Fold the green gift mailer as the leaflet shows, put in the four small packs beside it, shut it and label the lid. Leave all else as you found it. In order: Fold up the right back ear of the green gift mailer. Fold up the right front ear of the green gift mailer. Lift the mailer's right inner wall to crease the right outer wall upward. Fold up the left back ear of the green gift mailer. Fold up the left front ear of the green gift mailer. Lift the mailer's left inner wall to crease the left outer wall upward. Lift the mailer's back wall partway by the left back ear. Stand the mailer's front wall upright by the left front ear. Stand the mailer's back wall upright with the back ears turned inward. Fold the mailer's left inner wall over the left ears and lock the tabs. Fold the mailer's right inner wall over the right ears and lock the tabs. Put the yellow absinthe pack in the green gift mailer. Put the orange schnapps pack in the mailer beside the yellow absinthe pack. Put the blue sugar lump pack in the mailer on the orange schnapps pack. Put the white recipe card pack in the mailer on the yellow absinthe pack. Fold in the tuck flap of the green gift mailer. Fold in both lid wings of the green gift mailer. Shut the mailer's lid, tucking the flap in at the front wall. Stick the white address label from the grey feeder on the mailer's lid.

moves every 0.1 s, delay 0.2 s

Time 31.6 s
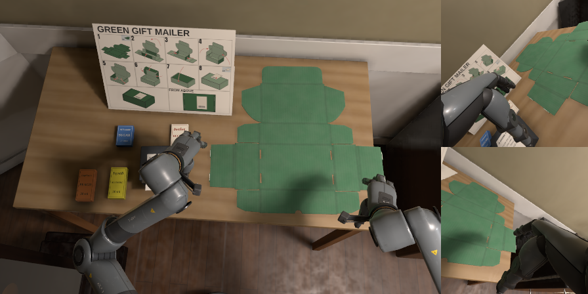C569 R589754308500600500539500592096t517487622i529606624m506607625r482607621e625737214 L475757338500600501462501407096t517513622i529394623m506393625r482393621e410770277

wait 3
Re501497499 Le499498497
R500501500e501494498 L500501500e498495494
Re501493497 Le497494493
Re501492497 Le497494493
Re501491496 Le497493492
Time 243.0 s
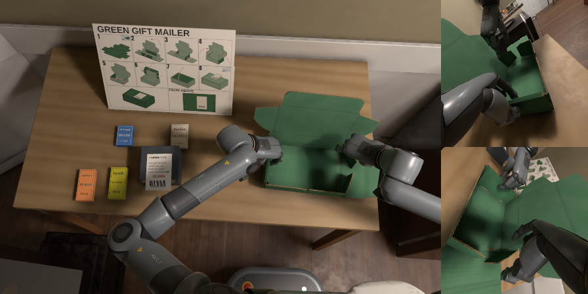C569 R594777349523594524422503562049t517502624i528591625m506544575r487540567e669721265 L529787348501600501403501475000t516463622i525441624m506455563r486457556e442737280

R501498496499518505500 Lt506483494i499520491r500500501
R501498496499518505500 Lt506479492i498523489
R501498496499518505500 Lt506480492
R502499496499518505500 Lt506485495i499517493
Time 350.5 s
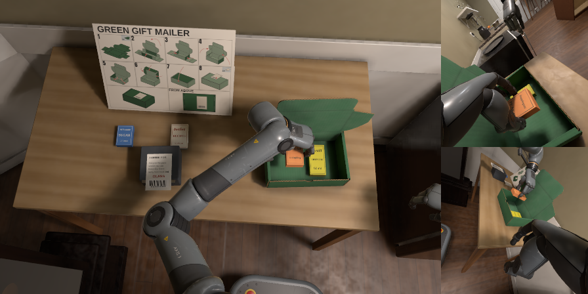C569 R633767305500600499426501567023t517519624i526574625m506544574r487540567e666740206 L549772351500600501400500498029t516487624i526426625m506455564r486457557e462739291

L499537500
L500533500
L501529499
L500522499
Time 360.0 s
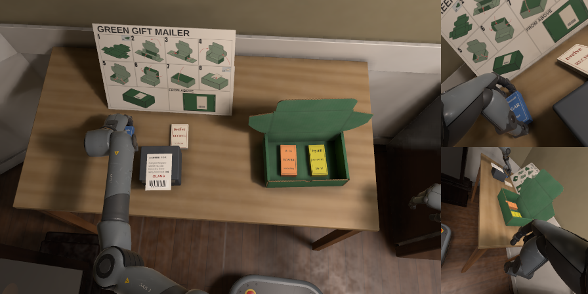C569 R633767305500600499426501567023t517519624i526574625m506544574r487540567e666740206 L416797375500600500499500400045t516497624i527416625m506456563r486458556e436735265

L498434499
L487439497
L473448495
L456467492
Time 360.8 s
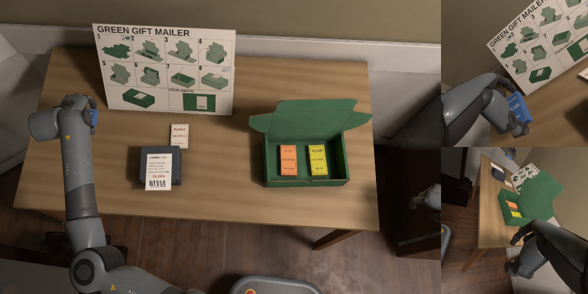C569 R633767305500600499426500567023t517519624i526574625m506544574r487540567e666740206 L395758370500600500499500400045t516497624i527416625m506456563r486458556e429718265

L518500486e485500464
L543499486e482497453
L557499488e486495459
L565501490e491497465
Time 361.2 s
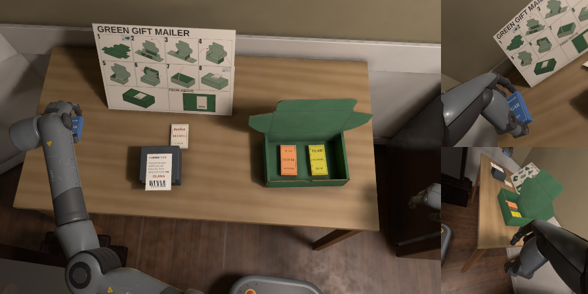C569 R632767305500600499426501567023t517519624i526574625m506544574r487540567e666740206 L391758365500600500500500400045t516497624i527416625m506456563r486458556e428716263

L567501492e494497474
L566500492500499499500e496497482
L566500491
L566499491
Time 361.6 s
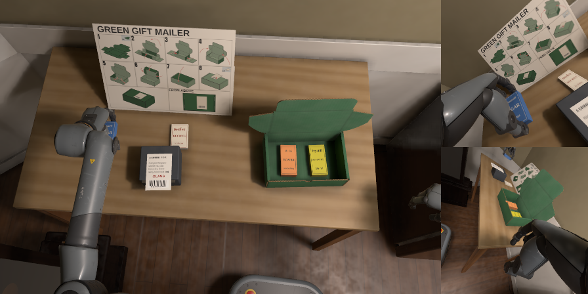C569 R633767305500600499426501567023t517519624i526574625m506544574r487540567e666739206 L417758361499600500500500400045t516497624i527416625m506456563r486458556e424714248

L565500491
L565500492t503486500m500499500r500499500
L565500492
L564500491
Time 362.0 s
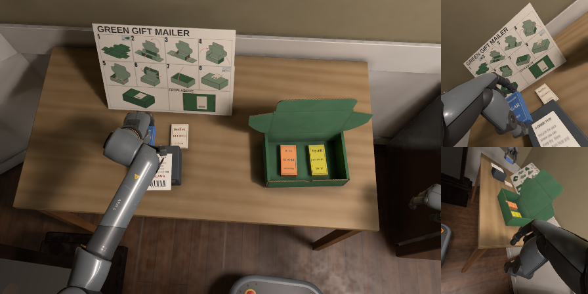C569 R633767305500600499426501567023t517519624i526574625m506544574r487540567e666740206 L445758357499600501501501400045t516497624i527416625m506456563r486458556e423715244

L564499491
L565499492
L565500492500500499500
L564500493
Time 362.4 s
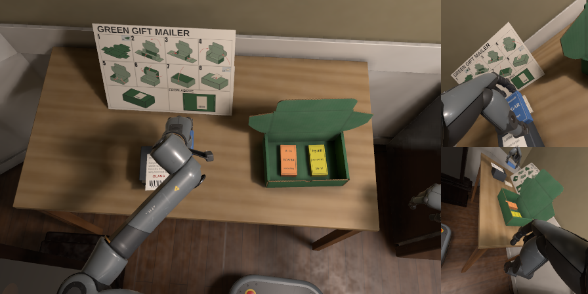C569 R633767305500600499426501567023t517519624i526574625m506544574r487540567e666740206 L473758353499600501501501400045t517497624i527416625m506455563r486457556e425718250

L564499494
L565499496
L565500498
L565500500
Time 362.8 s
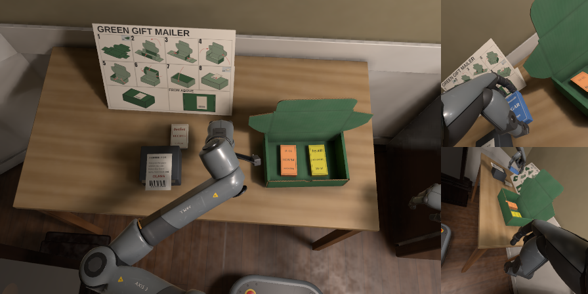C569 R633767305500600499426501567023t517519624i526574625m506544574r487540567e666740206 L501758351500600501501501400045t517497624i527416625m506455563r486457556e432726264

L565499501500499499500e544514542
L565501501
L564503501500500500500
L554517501
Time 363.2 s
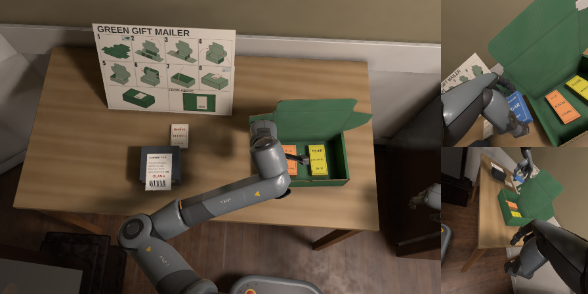C569 R633767305500600499426501567023t517519624i526574625m506544574r487540567e666740206 L529758351500600500502500400045t517497624i527416625m506455563r486457556e449735283

L536537501
L517540500
R498499500 L503522499
hold
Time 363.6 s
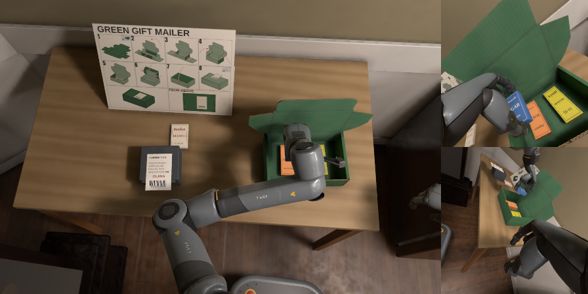C569 R633767305500600499426501567023t517519624i526574625m506544574r487540567e666739206 L549769351499600500502500400045t518497624i527416625m506455563r486457556e467740292

hold
L501500500
R501500500 Le499497502
hold
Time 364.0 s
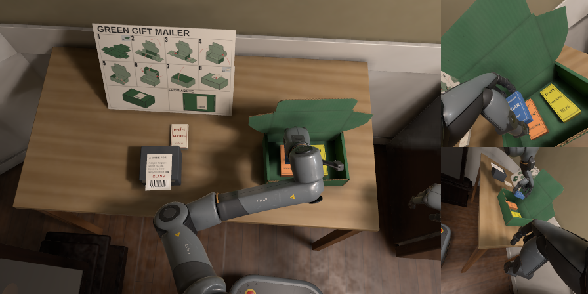C569 R632767305500600499426501567023t517519624i526574625m506544574r487540567e666740206 L549771351500600500502500400045t518497624i527416625m506455563r486457556e467742291

hold
L499518500
L500537500
L500543500
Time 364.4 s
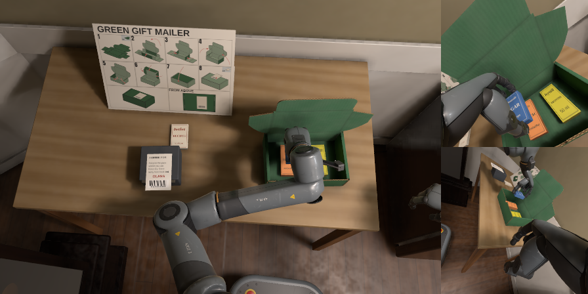C569 R633767305500600499426501567023t517519624i526574625m506544574r487540567e666740206 L550772352500600501502501400045t518497624i527416625m506455563r486457556e467741292

L500537500t501486500
L500528499
L500517499
L500508500e499499500
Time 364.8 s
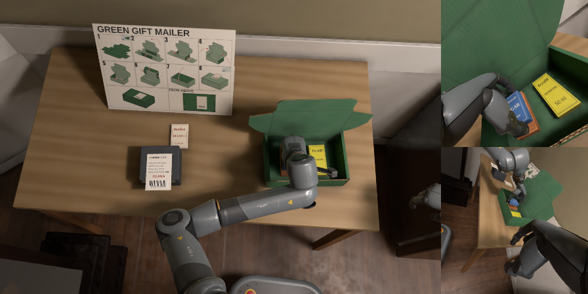C569 R633767305500600499426501567023t517519624i526574625m506544574r487540567e666740206 L550789352500600500502500400045t517497624i527416625m506455563r486457556e467746288

hold
L499500500
hold
Lt501489500i499510499
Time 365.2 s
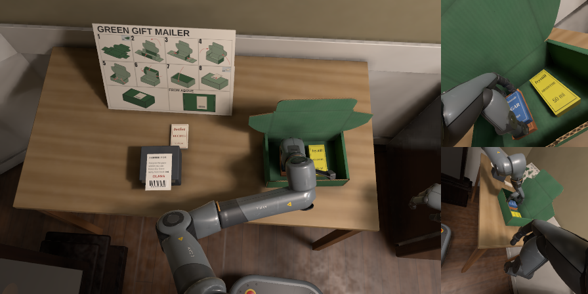C569 R633767305500600499426501567023t517519624i526574625m506544574r487540567e666739206 L550792352500600500502500400045t517497624i527416625m506455563r486457556e467747287

Lt501496500i500504500
Lt500501500i500499500
Lt500501500i500499500
Lt500502500i500498500
Lt500502500i500498500
Lt500506500i500493500m500500502r500501502
Lt500509500i501488500m500501505r500501505
Lt500506500m500500506r500501505
Lt501501500m500500506r500501505
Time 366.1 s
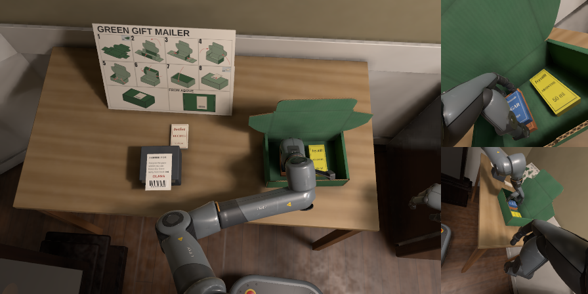C569 R633767305500600499426501567023t517519624i526574625m506544574r487540567e666739206 L550792352500600500502500400054t516503623i528409625m506455564r486457557e467747287

Lm500500506r500501505
L500499500t500499500r500501504
L500496500m500501503r500501503
L500483500
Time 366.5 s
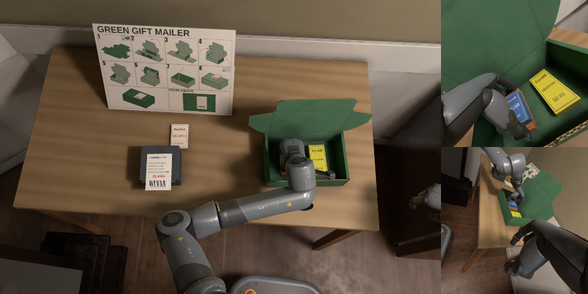C569 R633767305500600499426501567023t517519624i526574625m506544574r487540567e666739206 L550792352500600500502500400061t517506624i528401625m506456572r487459564e467747287

L498469500m500500501
L492456499r500500501
L482452497
L464465494e469484492
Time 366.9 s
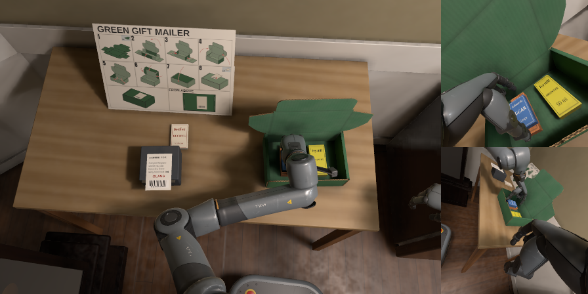C569 R633767305500600499426501567023t517519624i526574625m506544574r487540567e666739206 L549783351500600500502500400061t517506624i528401625m506456574r487460566e466746288

L448483491e455484479
L440494490
L438499490
L439500491499502501500
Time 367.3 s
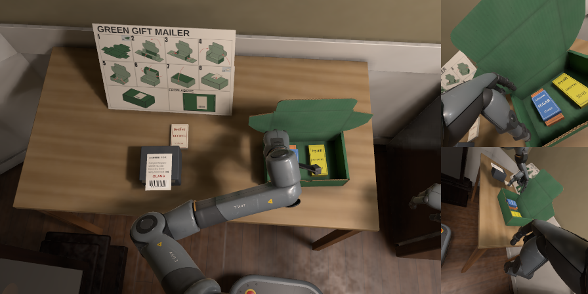C569 R633767305500600499426500567023t517519624i526574625m506544574r487540567e666740206 L532771349500600501502501400061t517506624i528401625m506456575r487460567e454739284

L441500494500505501500
L445501503500514503500e464458464
L450501512500523505500e473452474
L457500520501529506500
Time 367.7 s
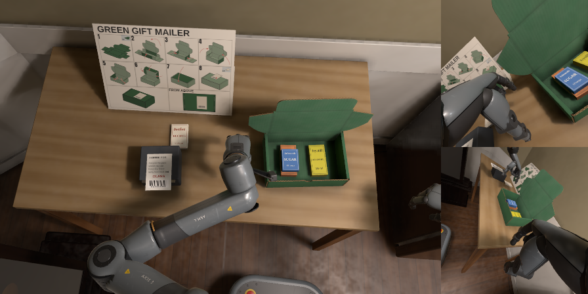C569 R633767305500600499426500567023t517519624i526574625m506544574r487540567e666740206 L506771345499600501496501400061t517506624i528401625m506456575r487460567e434729267

L465500523502531505500
L470500523503532505500
L471500522504532505500
L471500521505532505500
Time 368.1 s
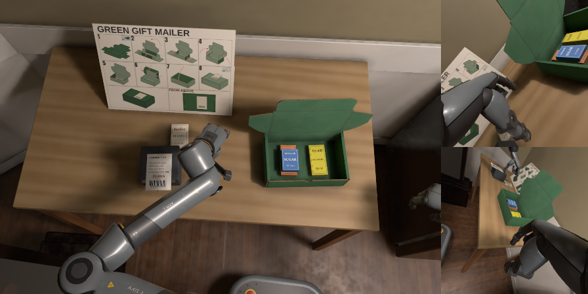C569 R633767305500600499426500567023t517519624i526574625m506544574r487540567e666740206 L488771354492600505454500411061t517506624i528401625m506456575r487460567e426712259

L471500521505532504500
L471500521505533504500
L472500520505533503500
L472501520506533502500
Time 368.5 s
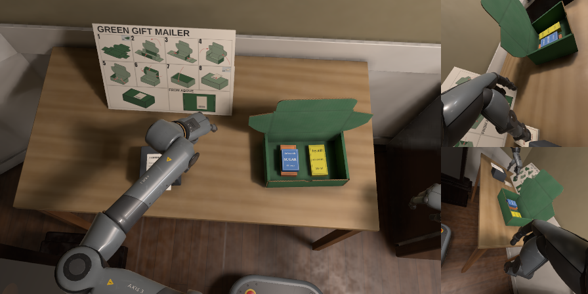C569 R633767305500600499426500567023t517519624i526574625m506544574r487540567e666740206 L476771364489598516419501442061t517506624i528401625m506456575r487460567e427706262

L473504520506532502500
L477518517505528502500
L482529512504521501500
L490523506502512501500
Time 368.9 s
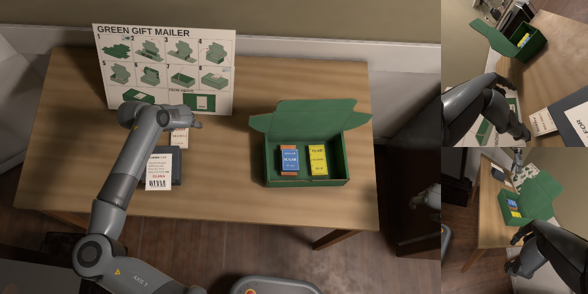C569 R633767305500600499426501567023t517519624i526574625m506544574r487540567e666740206 L464772373497596528401501486061t517506624i528401625m506456575r487460567e431714270

L496508502
hold
hold
L500519500t500497500i500503500
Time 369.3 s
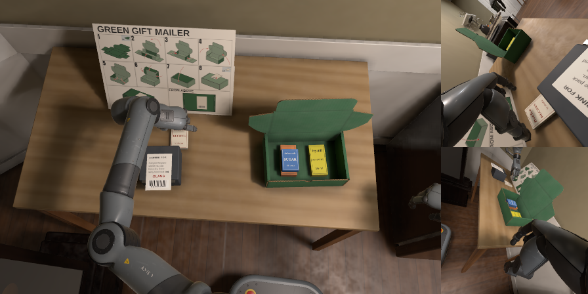C569 R633767305500600499426501567023t517519624i526574625m506544574r487540567e666740206 L461779375501595531400500501061t517506624i528401625m506456575r487460567e437721277

L500537501500500500500t500495500i499505500
L500540501t500495500
L499532501t500495500i499505500
L500524500t500495500i499505500
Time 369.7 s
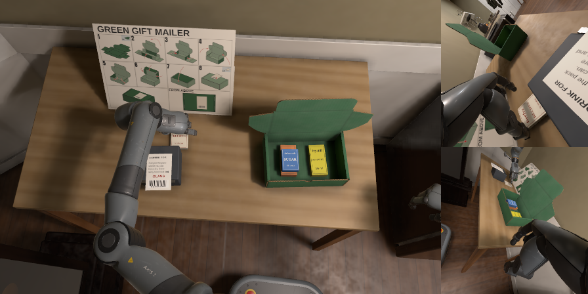C569 R633767305500600499426501567023t517519624i526574625m506544574r487540567e666740206 L461789375501595531400500501055t517502624i528405625m506456575r487460567e439724278

L500517499t500495500i499505500
L500509500t500495500i500505500
Lt500495500i500505500
Lt500496500i499505500
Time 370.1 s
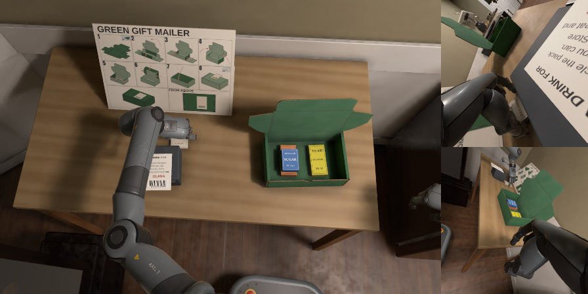C569 R633767305500600499426500567023t517519624i526574625m506544574r487540567e666740206 L461798375501595531400501501047t517496624i527411625m506456575r487460567e442729279

Lt500496500i499506500
Lt500497500
Lt500497500i499506500
Lt500497500
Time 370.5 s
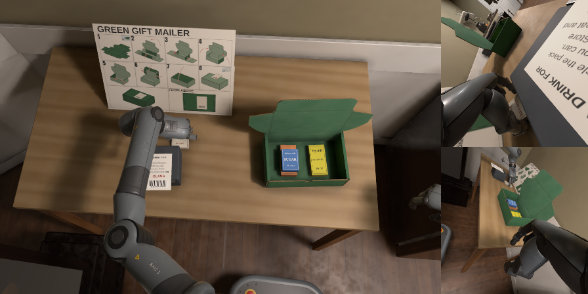C569 R633767305500600499426500567023t517519624i526574625m506544574r487540567e666740206 L461798375502595531400501501041t517492624i527412625m506456575r487460567e442729280

Li499506500
Lt500498500i499507500
R499500501 L497504499t500498500
Lt500498500i500501501
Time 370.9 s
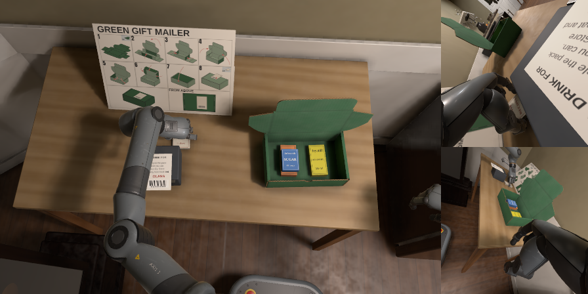C569 R633767305500600499426500567023t517519624i526574625m506544574r487540567e666740206 L461798375502595531400501501038t517489624i527413625m506456575r487460567e442730280

Lt500498500
L497504500
L498502500t500498500i500500499
L499499500i500499500
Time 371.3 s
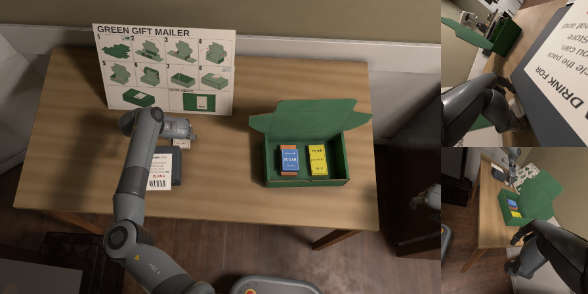C569 R633767305500600499426500567023t517519624i526574625m506544574r487540567e666740206 L461798375501595531400501501037t517487624i527412625m506456575r487460567e442729279

L499498500t500498500
hold
Lt500498500
hold
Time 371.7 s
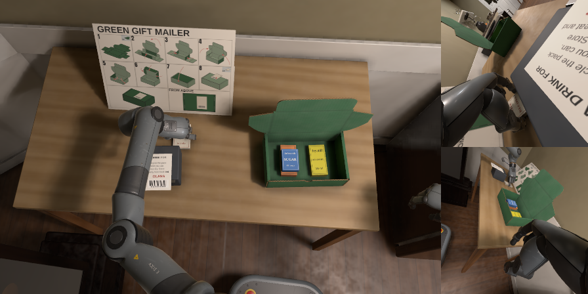C569 R633767305500600499426501567023t517519624i526574625m506544574r487540567e666740206 L460798375501595531400500501036t517486624i527411625m506456575r487460567e442729279

hold
Lt500499500i500499500
hold
Lt499500500i500503500r500500499
Lt500496499i500507500m500500498r500500498
Lt500491499i499512500m500500497r500500497
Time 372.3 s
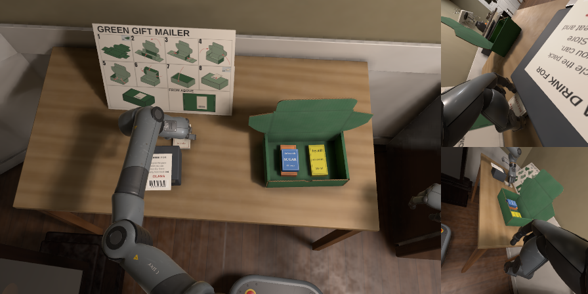C569 R633767305500600499426501567023t517519624i526574625m506544574r487540567e666740206 L460797375500595531400500501034t517484624i527410625m506456575r487460567e442729279

Lt501489498i499512499r500500497
Lt501488498i499512499m500500497r500500497
Lt501488498i499512499m500500497r500500497
Lt502487498i499512499m500500497r500500497
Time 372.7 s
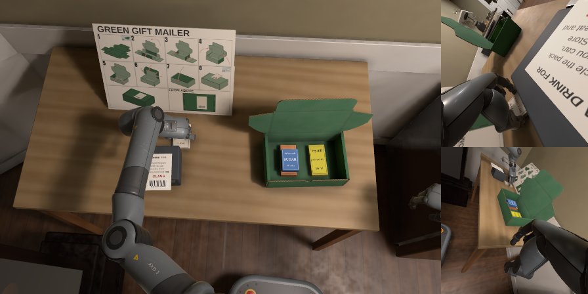C569 R633767305500600499426501567023t517519624i526574625m506544574r487540567e666740206 L461797375500595531400500501030t516482623i527416625m506456572r487460564e442729279

R500500500 Lt502489499i499513499m500500497r500500497
Lt502489499m500500497r500500497
hold
Li499511499m500500498r500499498
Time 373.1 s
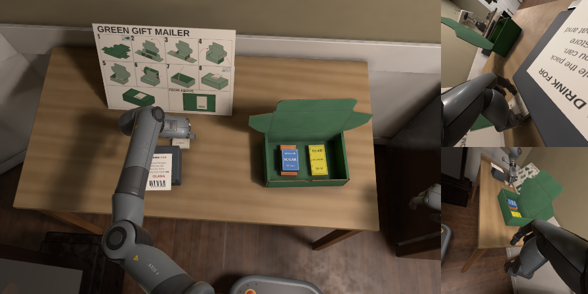C569 R633767305500600499426500567023t517519624i526574625m506544574r487540567e666740206 L461797375500595531400500501024t516478623i527419625m506456568r487460560e442729279

L499500500t501495499i500505500m500500499r500499500
L499496500t500501500i500499500m500500501r500500501
L500492500e497494500
L500488500t500502500i500498500e496492500
L500489500500500499500t501510500i501494500m500500503r500501503
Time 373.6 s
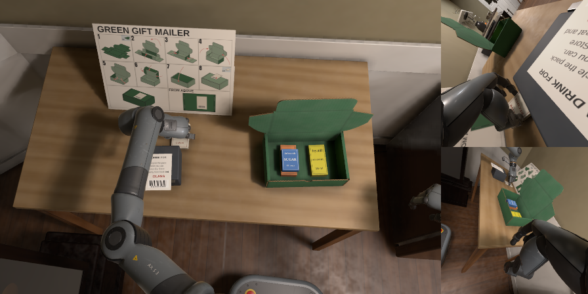C569 R633767305500600499426501567023t517519624i526574625m506544574r487540567e666740206 L461796375500595531400500501024t515478623i527419625m506456566r487459558e441728279

L500493500500501497500t501517500i501489500m500500505r500501505
L499496500500500495500t501520500i501486500m500500505r500500506
L500497501500500495500i501491500m500500504
L500498500500500497500t500508500i500498500m500500503
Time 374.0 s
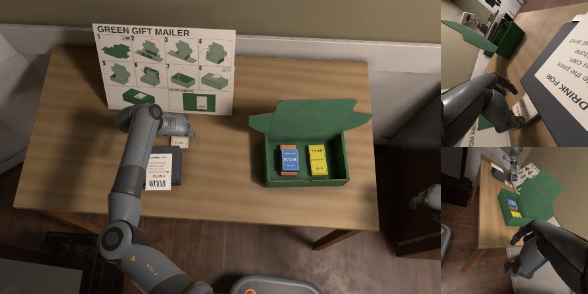C569 R633767305500600499426500567023t517519624i526574625m506544574r487540567e666740206 L461792375502595531400502501035t516486623i527413625m506456570r487460562e440726279

L500498500i500502500r500500501
Lr500500501
hold
Lt501498500
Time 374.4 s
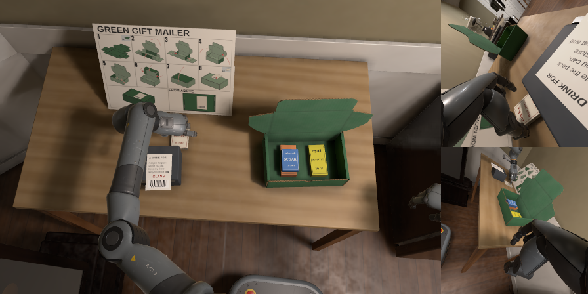C569 R633767305500600499426501567023t517519624i526574625m506544574r487540567e666740206 L461791375506595531400506501054t516501623i528405625m506456574r487460566e440727279

L501508500500501500500t501495500i500504500
L502518500500503500500
L502521500500503500500t500497500i500504500
L501517501500502500500t500496500
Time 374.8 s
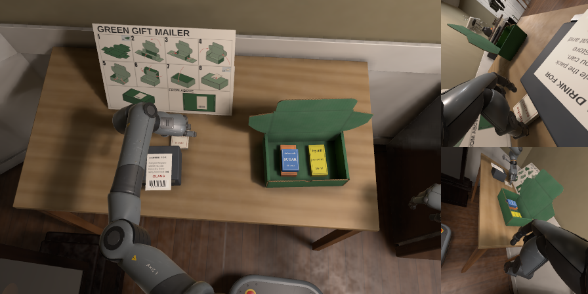C569 R633767305500600499426501567023t517519624i526574625m506544574r487540567e666740206 L461793375507595531400507502049t517498623i528408625m506456574r487460566e441727279

L500510500t499500500
Li500501500
hold
L499504500t502500501
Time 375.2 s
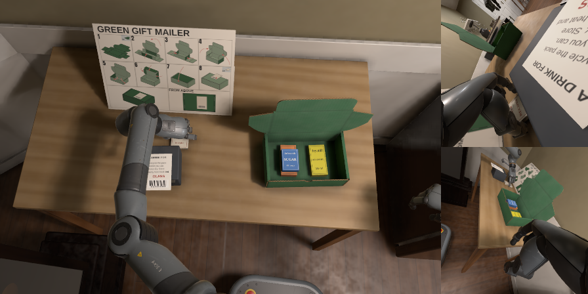C569 R633767305500600499426500567023t517519624i526574625m506544574r487540567e666740206 L461798376507595531400506505046t516496623i527411625m506456574r487460566e444730282

L499504500t502498501
L499503500t501495500i499504500
L499502500t501497500
L499501500t501497500i500504500
Lt501496500i500504500
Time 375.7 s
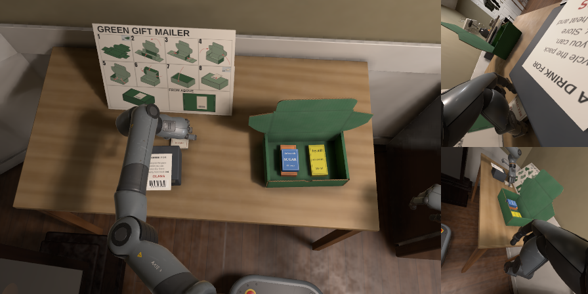C569 R633767305500600499426500567023t517519624i526574625m506544574r487540567e666740206 L461798376507595531400506505044t516495624i527413625m506456574r487460566e444730281

Li500504500
Li500504500
Lt501496500i500505500
L501501500i500505500
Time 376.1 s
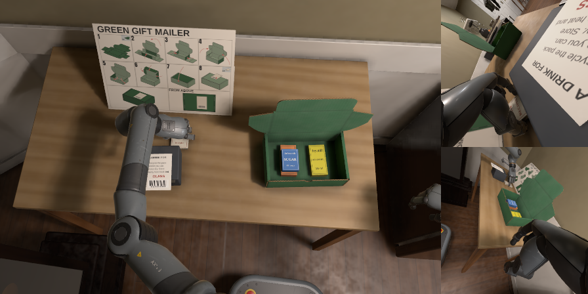C569 R633767305500600499426500567023t517519624i526574625m506544574r487540567e666740206 L461798376507595531400506505040t516493623i527418625m506456574r487460566e444730281

Lt501496500i500505500
Lt501500500i500501500
Lt501495500i500505499
Lt501489500i499509498m500500497r500500497
L500500500t501485500i499512498
L500482500m500500497r500500497
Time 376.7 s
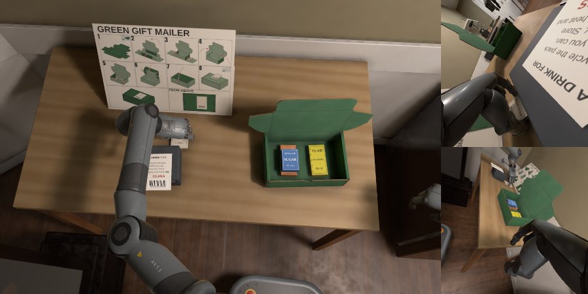C569 R633767305500600499426501567023t517519624i526574625m506544574r487540567e666740206 L461798376507595531400506505037t516493623i526423625m506456574r487460566e444730282

L500455500t502484499i499512498m500500497r500500497
L505439496t502486499i499513498m500500497r500500497e478473487
L514440489m500500497r500500497e478472484
L529457480t503486499m500500497r500500497e479477478
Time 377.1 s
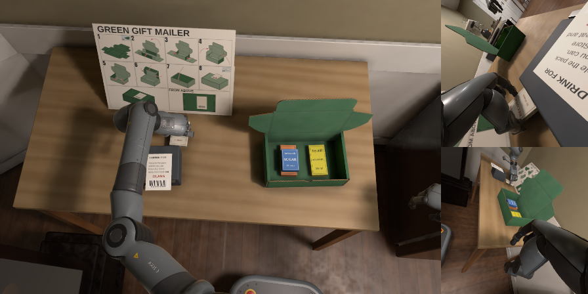C569 R633767305500600499426501567023t517519624i526574625m506544574r487540567e666740206 L461790376508595531400506505034t515490624i526423625m506456571r487460563e441727280

L544478472500499499500
L552493466i499514498m500500497r500499498
L554497464499499499500
L555499466
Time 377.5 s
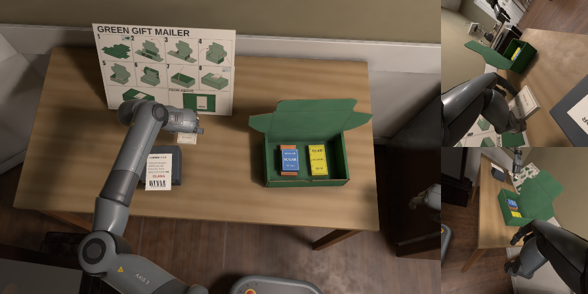C569 R633767305500600499426501567023t517519624i526574625m506544574r487540567e666740206 L473771368507595531400506504034t516490624i526423625m506456567r487460559e432717271

L558500470500499499500m500499498r500499499
L561501479e503502506
L562501489500499499500
L564500497
